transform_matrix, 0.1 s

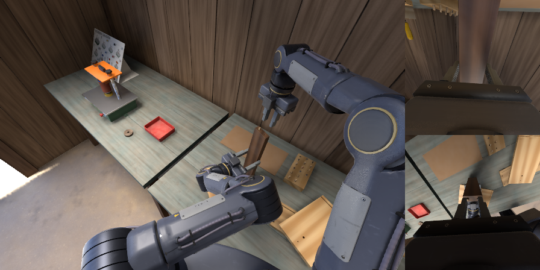R 555 -113 373, 0 -1 -100, -73 -69 0, 25. L 540 -96 164, 65 -76 1, 76 65 0, 60. Base. Head 12 49. Camera 49 15 840, 64 14 -76, 21 -98 0
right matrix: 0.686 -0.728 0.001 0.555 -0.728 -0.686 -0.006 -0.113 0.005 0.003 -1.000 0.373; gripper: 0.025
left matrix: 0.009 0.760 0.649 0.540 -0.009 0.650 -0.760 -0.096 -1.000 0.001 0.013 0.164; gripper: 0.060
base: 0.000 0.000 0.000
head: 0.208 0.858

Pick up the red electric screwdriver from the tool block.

right matrix: 0.686 -0.728 -0.002 0.539 -0.728 -0.686 -0.006 -0.164 0.003 0.005 -1.000 0.364; gripper: 0.032
left matrix: 0.005 0.760 0.650 0.540 -0.004 0.650 -0.760 -0.096 -1.000 0.001 0.006 0.161; gripper: 0.050
